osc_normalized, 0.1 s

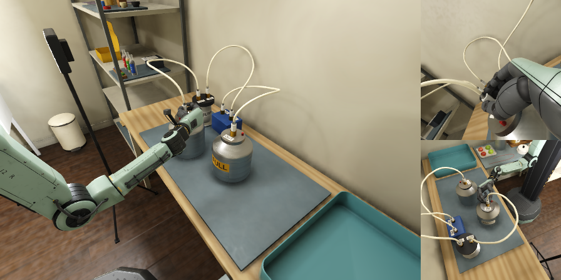R 722 71 260, 48 87 -12, 88 -48 4, 15, tips 21 38 148, 30 72 151, 8 71 149, -13 52 67. Base. Camera 126 -522 712, 63 48 -61, 60 -80 -2

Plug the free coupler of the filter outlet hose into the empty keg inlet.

[-0.002, 0.002, -0.012, -0.018, -0.013, 0.006, 0.99, 0.000, 0.000, 0.000, 0.000, 0.000, 0.000, 0.000, 0.000, 0.000, 0.000, 0.000, 0.000, 0.000, 0.000, 0.000]
